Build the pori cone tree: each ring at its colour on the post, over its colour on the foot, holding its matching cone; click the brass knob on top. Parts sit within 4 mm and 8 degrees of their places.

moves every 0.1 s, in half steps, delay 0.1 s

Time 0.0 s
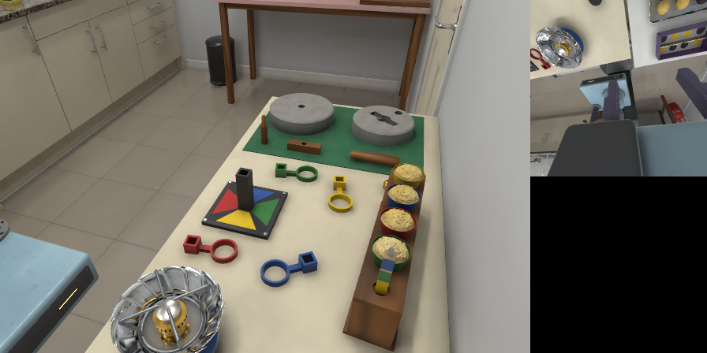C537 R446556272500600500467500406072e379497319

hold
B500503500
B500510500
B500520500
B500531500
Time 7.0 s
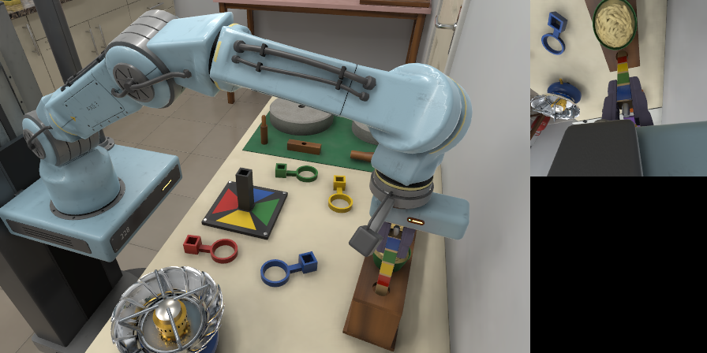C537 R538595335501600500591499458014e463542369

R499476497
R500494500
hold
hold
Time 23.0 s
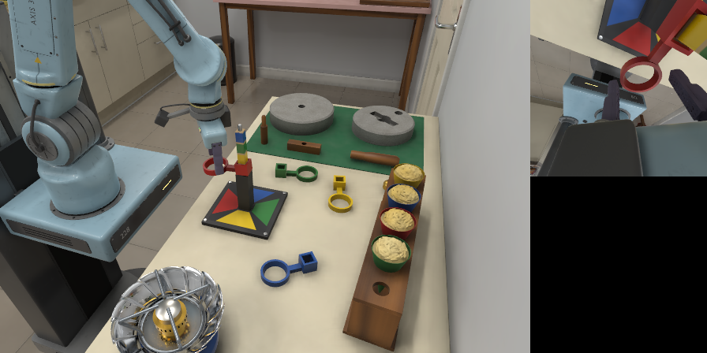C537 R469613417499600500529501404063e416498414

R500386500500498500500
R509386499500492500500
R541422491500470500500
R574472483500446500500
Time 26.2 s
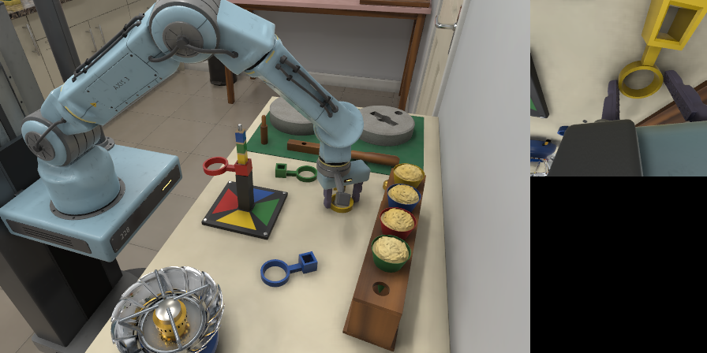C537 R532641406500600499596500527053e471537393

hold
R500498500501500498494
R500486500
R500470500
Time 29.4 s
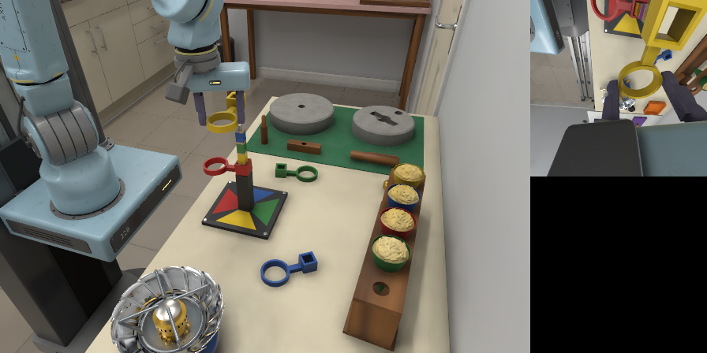C537 R473579390501600500600499503053e401495414

hold
hold
R501516498
R503532499
R503544499
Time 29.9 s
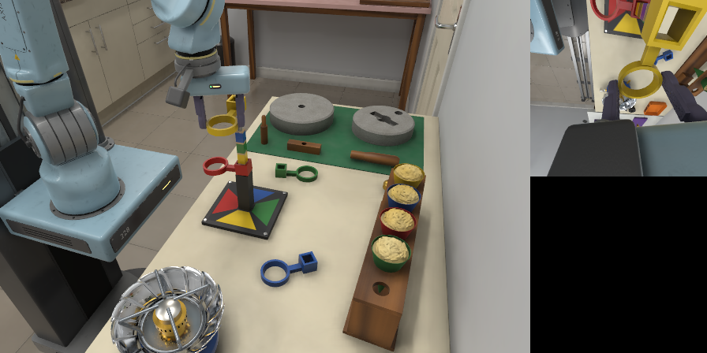C537 R473580390501600500600499503053e402495414

R503550499
R503542499
R500530500
R499536502
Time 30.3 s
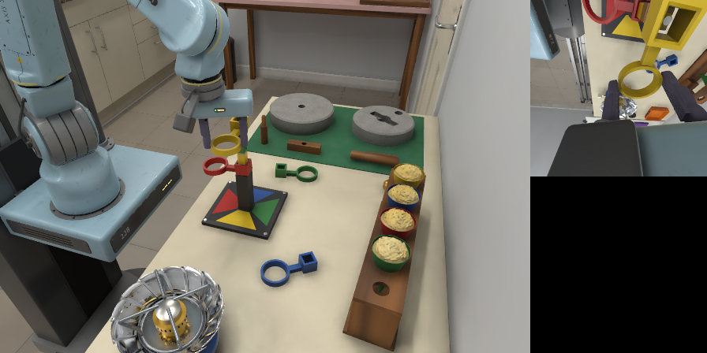C537 R474590390500600500600500503053e406496410

R500552500
R503564499
R500564500
R500550500
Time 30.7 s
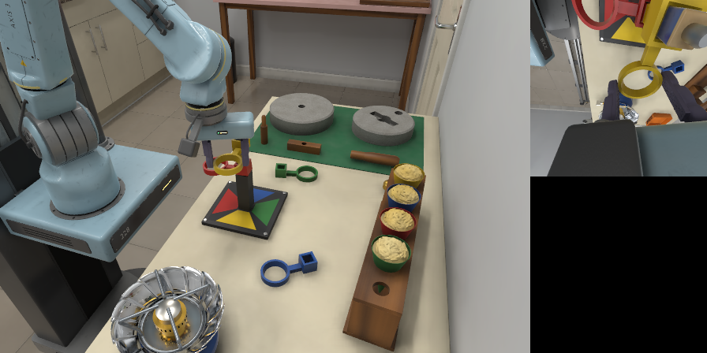C537 R474602390500600500600500503053e412497405

R500532500
R500518500
R500508500498500499510
R500502500498500499504
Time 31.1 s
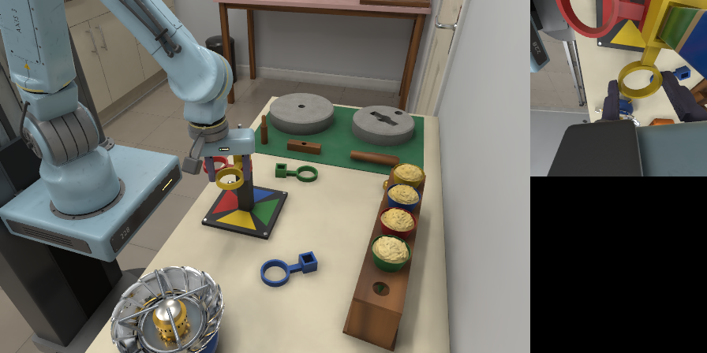C537 R474609390501600500600499503053e417499401

hold
hold
R500500500500500500506
R497500501
R494500500
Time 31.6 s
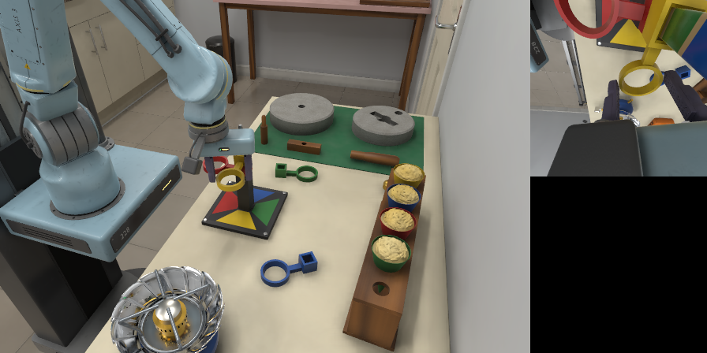C537 R474609390501600499600499503057e417499401

hold
hold
hold
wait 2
R500482500500500500509
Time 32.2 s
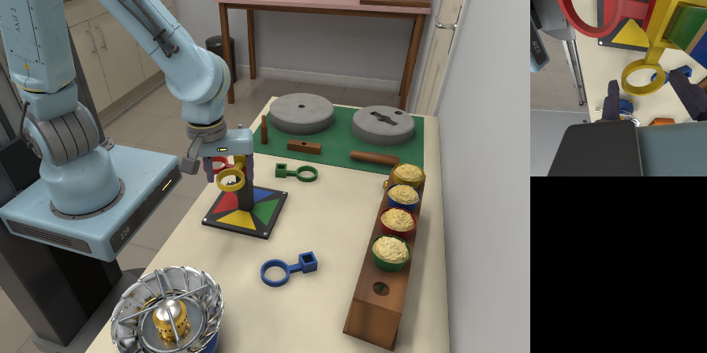C537 R473609390501600499600499503063e416499401

R504462500500498500500
R528442501500486500500
R560438501502472501500
R591476506502468501500
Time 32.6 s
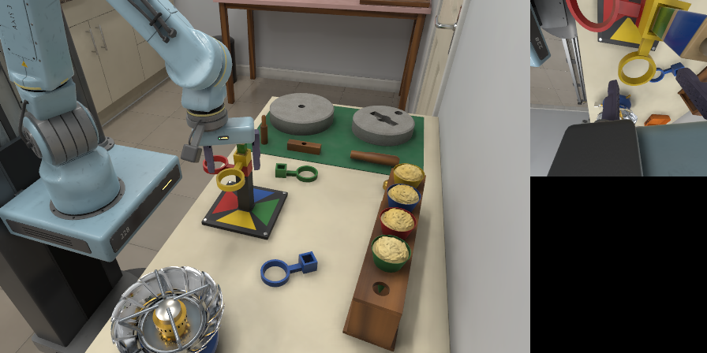C537 R476601390501600499600499508072e413498404

R610522511499470502500
R618546530499468502500
R609550550500468500500
R592552575500468500500
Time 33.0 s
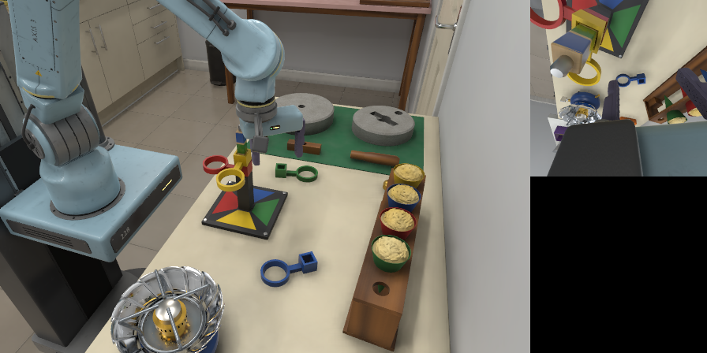C537 R498602393500600500595500531072e430505395

R574552594500466500500
R550550608499468497500
R534554612499470497500
R521572595500470500500
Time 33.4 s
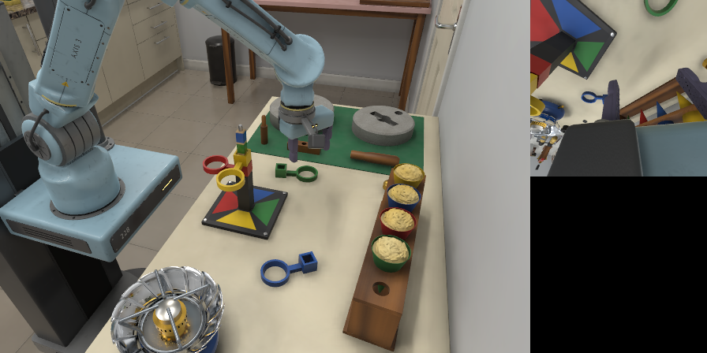C537 R514613413500600499585500553072e448514397

R512586566500472500500
R505574535500480500500
R501548513501488498500
R500524500
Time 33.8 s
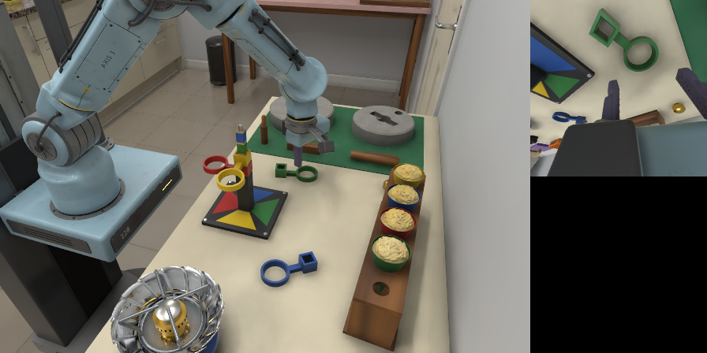C537 R517628428500600499573501568072e461523402

R501510498502498501500
R500502500
R500500500500500500500
hold
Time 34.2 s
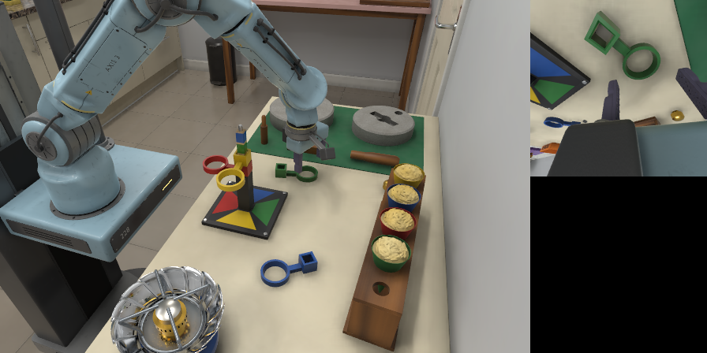C537 R517633428500600500571500571072e463525401

hold
hold
hold
R500518506
R500534511
